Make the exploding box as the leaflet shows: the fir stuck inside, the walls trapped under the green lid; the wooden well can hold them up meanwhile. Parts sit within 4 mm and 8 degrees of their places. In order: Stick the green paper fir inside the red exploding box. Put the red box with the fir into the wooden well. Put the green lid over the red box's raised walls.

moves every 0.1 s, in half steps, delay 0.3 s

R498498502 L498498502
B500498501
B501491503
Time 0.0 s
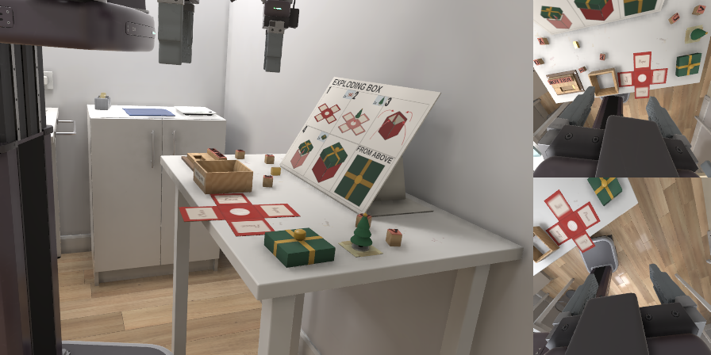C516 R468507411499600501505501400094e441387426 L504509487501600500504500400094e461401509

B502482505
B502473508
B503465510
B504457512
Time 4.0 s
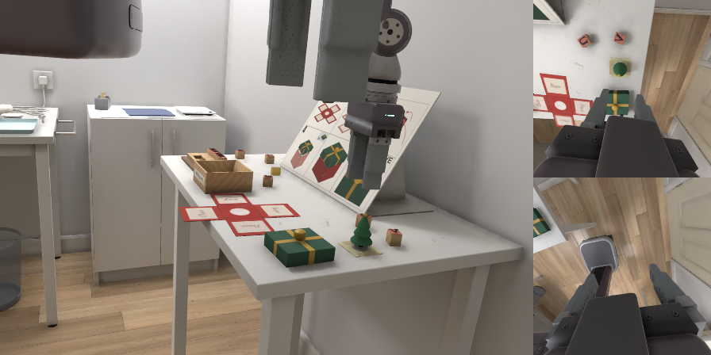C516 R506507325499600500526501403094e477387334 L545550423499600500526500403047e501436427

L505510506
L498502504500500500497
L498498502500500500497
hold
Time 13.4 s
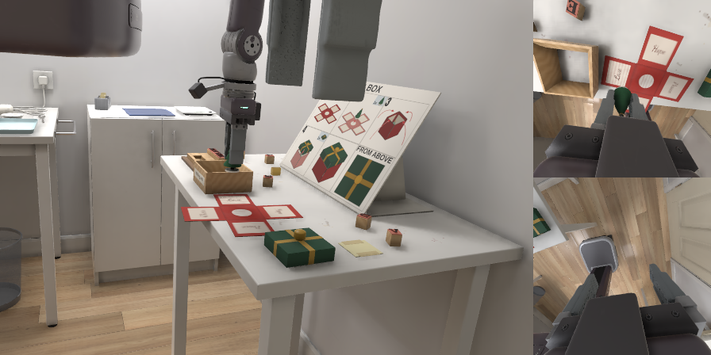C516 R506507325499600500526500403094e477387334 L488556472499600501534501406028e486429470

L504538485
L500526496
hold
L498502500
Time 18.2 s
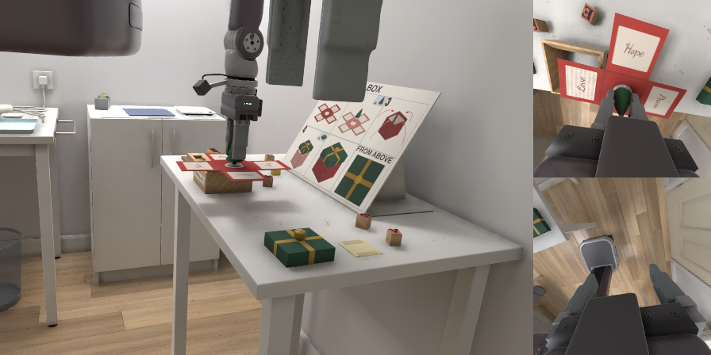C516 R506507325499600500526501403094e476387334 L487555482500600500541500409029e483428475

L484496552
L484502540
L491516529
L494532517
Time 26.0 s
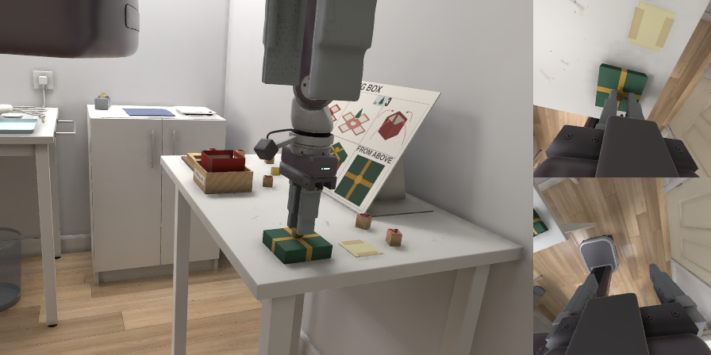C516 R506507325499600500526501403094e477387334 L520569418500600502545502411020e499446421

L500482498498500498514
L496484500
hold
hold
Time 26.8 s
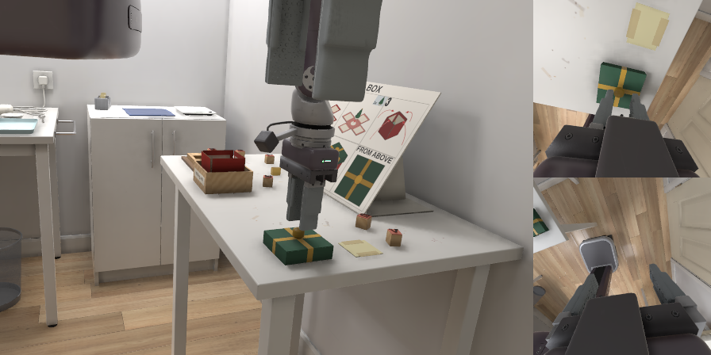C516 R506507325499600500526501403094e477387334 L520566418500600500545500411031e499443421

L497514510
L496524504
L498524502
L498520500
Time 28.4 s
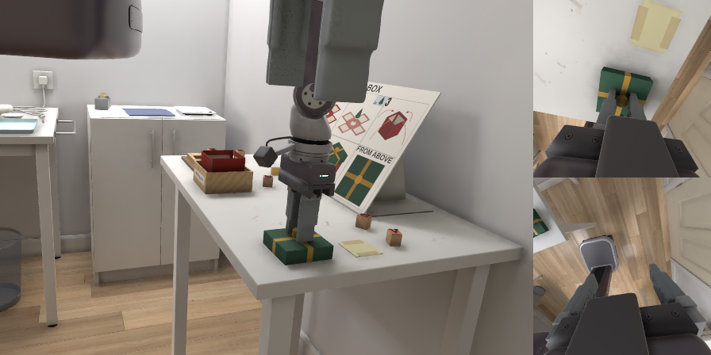C516 R506507325499600500526501403094e477387334 L520572420500600500545500411024e500448422

hold
hold
hold
L498478502500500498495
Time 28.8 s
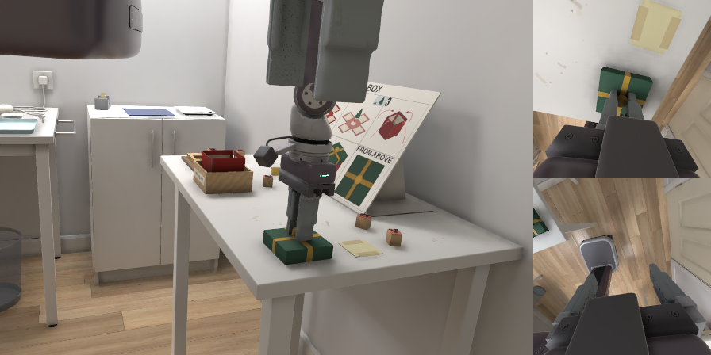C516 R506507325499600500526501403094e477387334 L520572420499600500545500411019e500448422

L498452502
L498424500
L496406504
L489404523
L477416545
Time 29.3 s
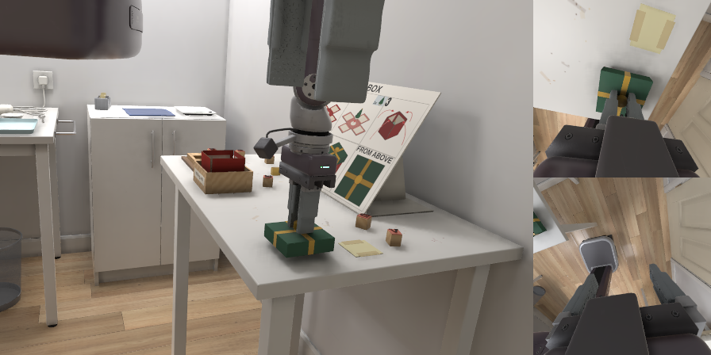C516 R506507325499600500526501403094e477387334 L520567420501600500545500411019e499444423

L464448573500502502500
L454482592
L451498602
L451502602500500502500
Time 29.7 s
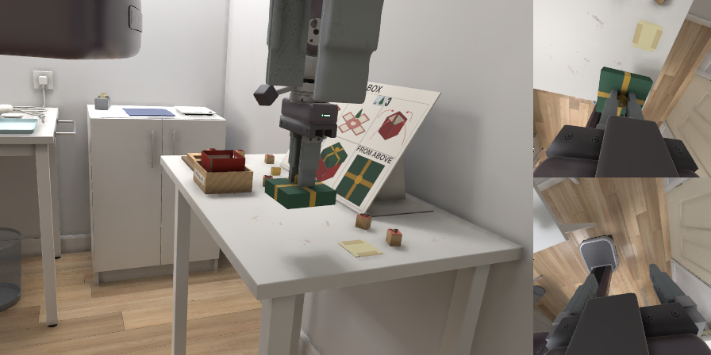C516 R506507325499600501526501403094e477387334 L518548424501600500545499411019e493426427

L451502602
L451502600
L449502600
L451502600500502500500
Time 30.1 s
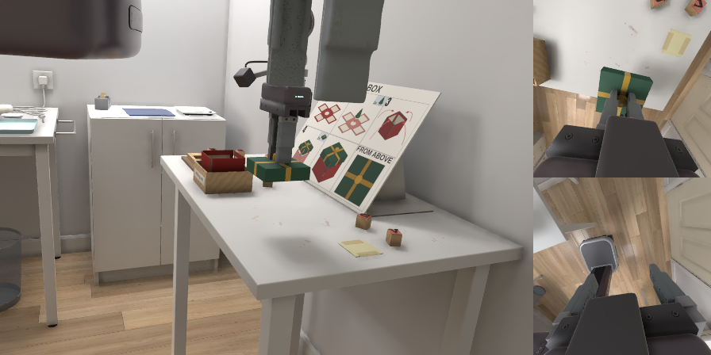C516 R506507325499600501526501403094e477387334 L509546444500600499544499410019e490422442

L451504600
L451504600
L451502600
L453502598
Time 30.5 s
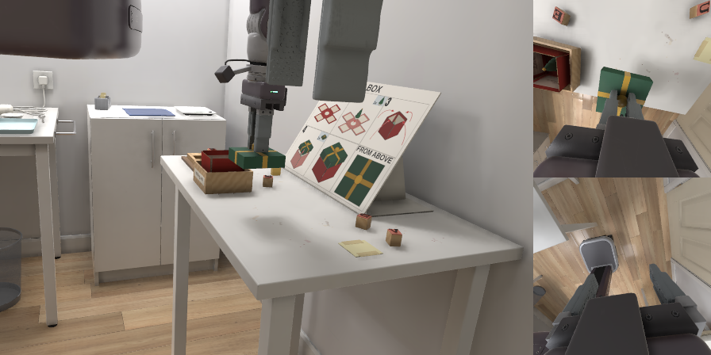C516 R506507325499600501526501403094e477387334 L499546466500600499544499410019e485421460

L458502587502502502500
L464502573
L474502553
L482500532
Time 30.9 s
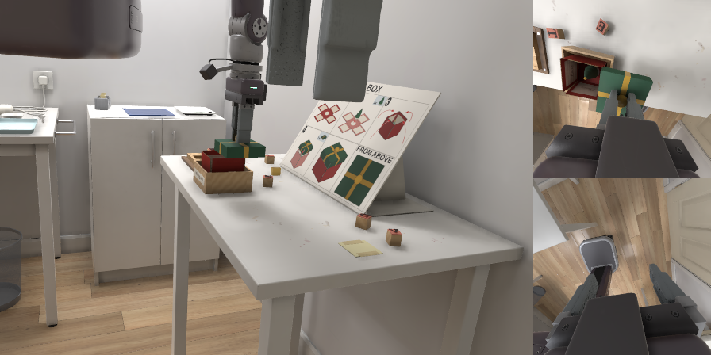C516 R506507325499600500526501403094e477387334 L489547487500600499544499410019e475422476

L490500515500500500500
hold
hold
hold
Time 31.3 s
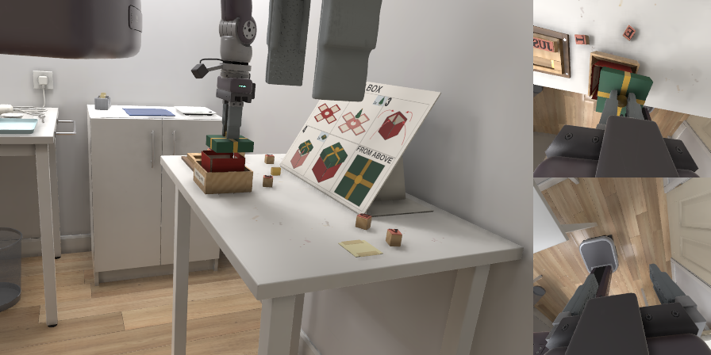C516 R506507325499600500526501403094e477387334 L483548499499600500543500410019e470424484

hold
hold
L498498498
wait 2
L495500511494500503500
L495500523487500506500
L492502535481500508500
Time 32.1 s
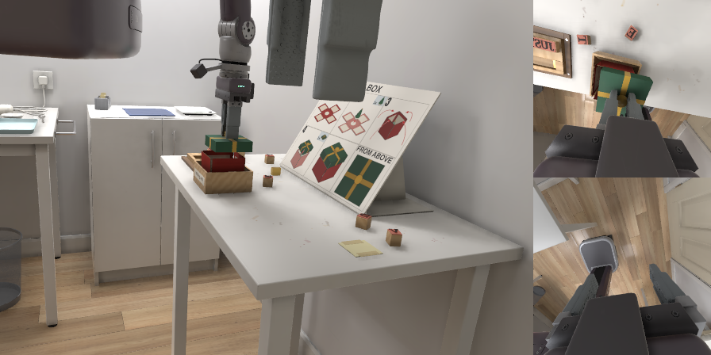C516 R506507325499600500526501403094e477387334 L482548499499600499543500410019e469424484

L490504537481500508500
L493512523489500505500
L496518502
L492514485500500500500
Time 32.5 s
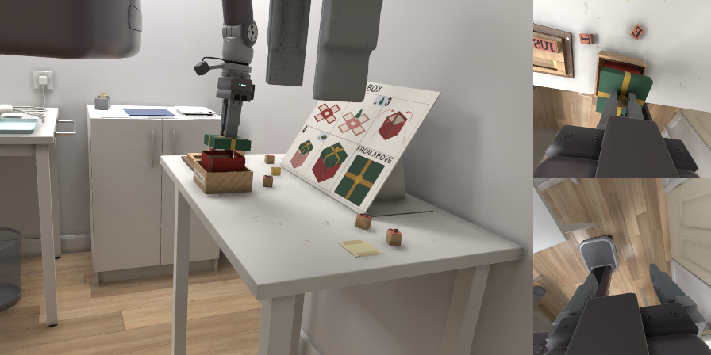C516 R506507325499600500526501403094e477387334 L481548505495599489543492410019e468427489

L489504477502500498500
L492502481507500495500
L495504489515500494500
L493508491521500494500
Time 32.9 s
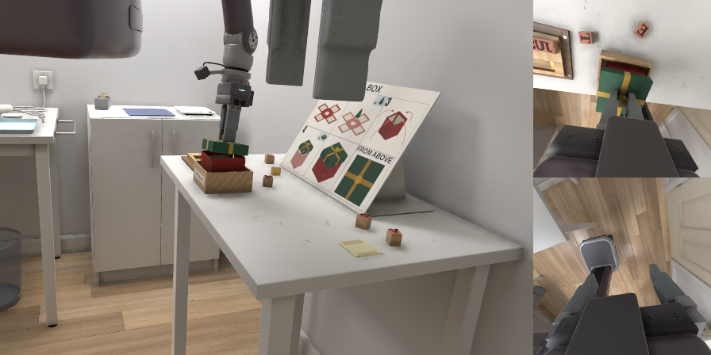C516 R506507325499600500526501403094e477387334 L480552505493599485543489411019e468431492

L495510493521500492500
L500510498513500494500
L500510504
L501514506
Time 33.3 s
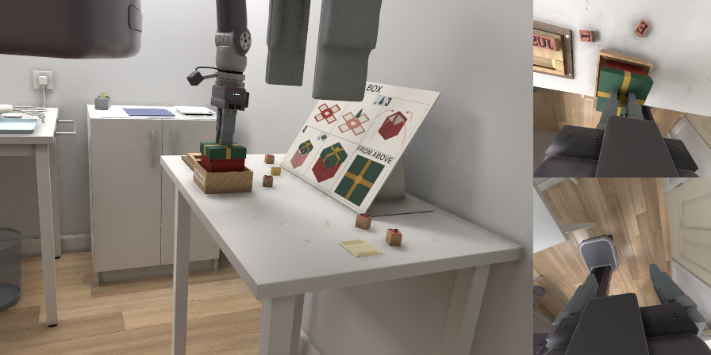C516 R506507325499600500526501403094e477387334 L479553503498600497543498410019e468429489

L500516502
L500514500
L498510498
L498506498
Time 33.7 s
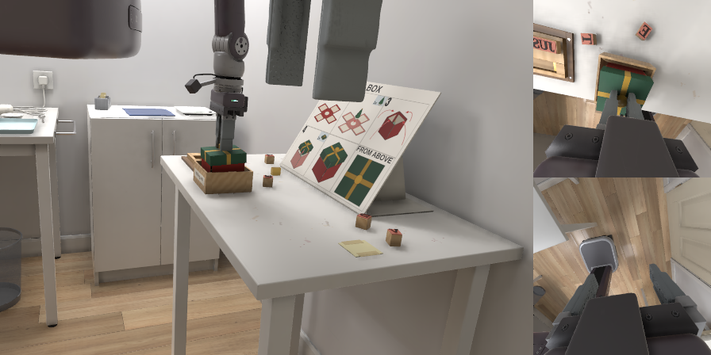C516 R506507325499600500526501403094e477387334 L479556504499600501543501410019e469431489

hold
hold
hold
L498502498500500500515
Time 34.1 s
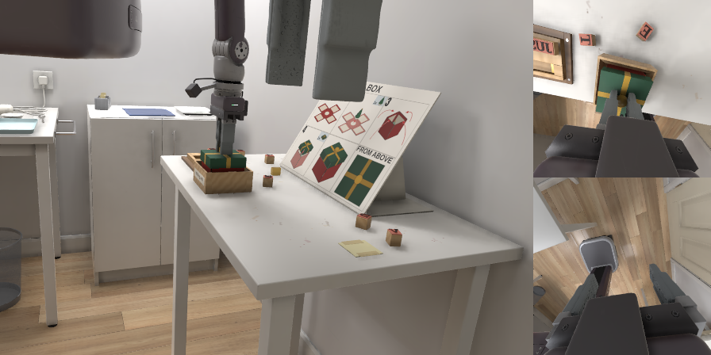C516 R506507325499600500526501403094e477387334 L479558504499600501543501410019e469433489

hold
hold
hold
L498490500500500498513
L500474500
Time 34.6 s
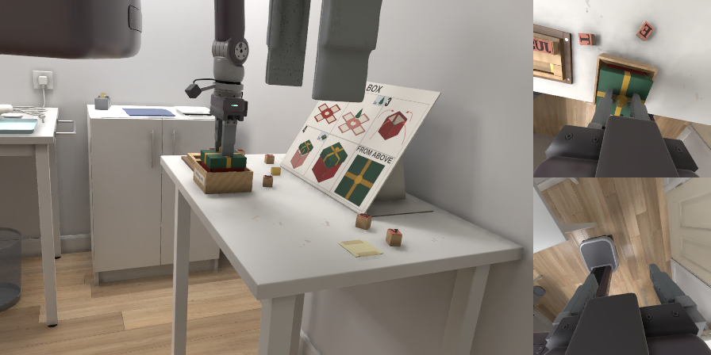C516 R506507325499600500526501403094e477387334 L479559504499600501543501410034e469434489

L500452500500500500524
L498432498
L498428498500500500516
L498434498
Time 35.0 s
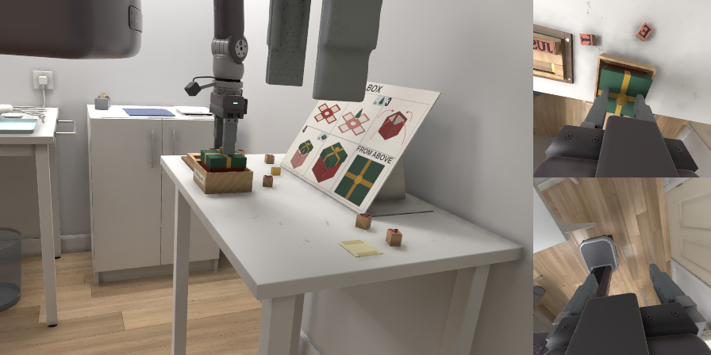C516 R506507325499600500526501403094e477387334 L479556504500600501543501410047e469432489

L498448500500500500507
L498464500
L500480500
hold
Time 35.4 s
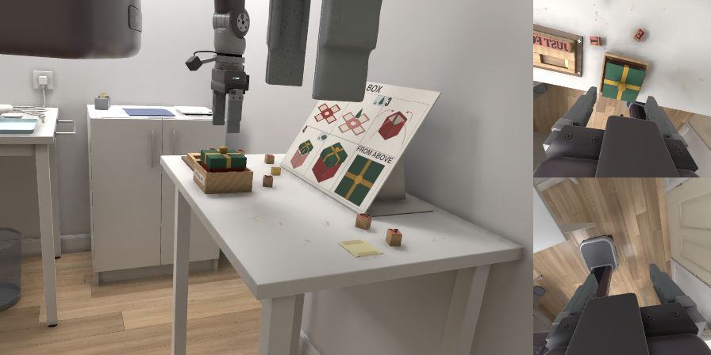C516 R506507325499600500526501403094e477387334 L479542504500600501543501410087e465419485

hold
hold
hold
hold
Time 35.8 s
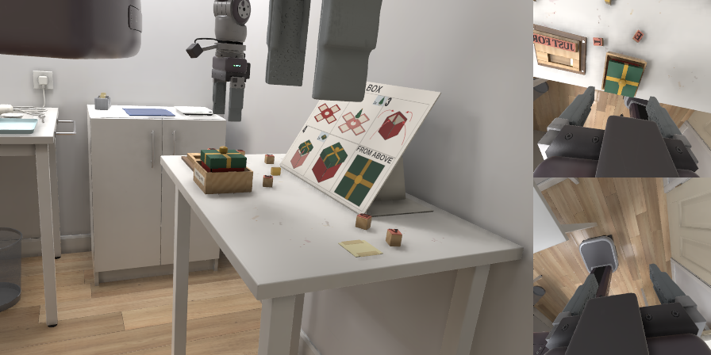C516 R506507325499600500526501403094e477387334 L480537504500600501543501410094e464415483

hold
L498498498
hold
hold
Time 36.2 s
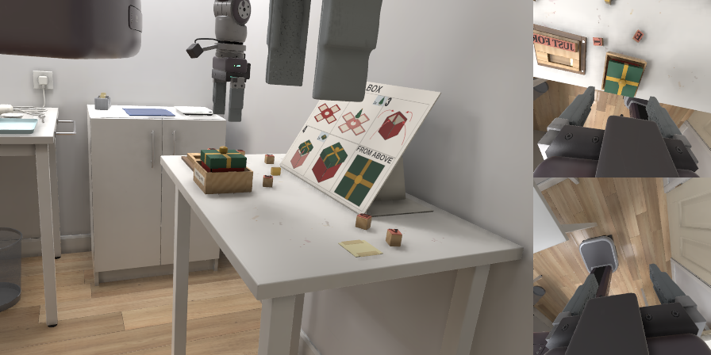C516 R506507325499600500526501403094e477387334 L480537504500600501543501410094e464415483

hold
hold
hold
hold
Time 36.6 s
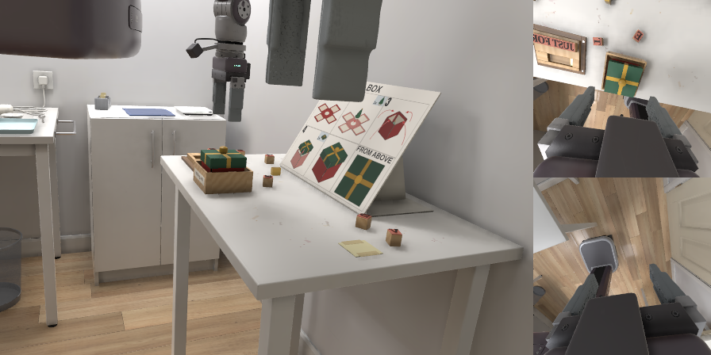C516 R506507325499600500526501403094e477387334 L480537504500600501543501410094e464415483

done
